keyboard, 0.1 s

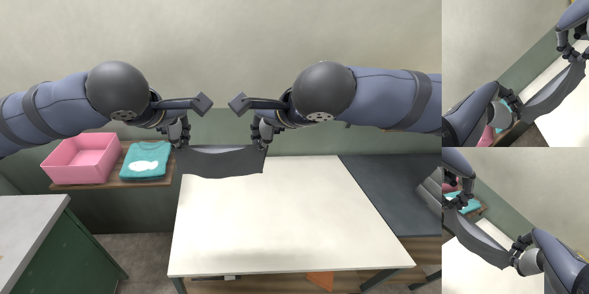R 92 291 356, -4 100 9, -13 -9 99, 1, tips 16 42 122, 23 58 125, 6 57 124, -10 43 56, -22 42 51. L -94 291 356, 3 100 8, -14 9 -99, 0, tips 16 -42 122, 23 -57 125, 6 -57 124, -10 -43 56, -22 -42 51. Base. Head 0 40. Camera 722, 0 64 77, 100 0 0

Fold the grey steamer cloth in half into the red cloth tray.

R> r3 s1 x1 L> r2 s1 x1
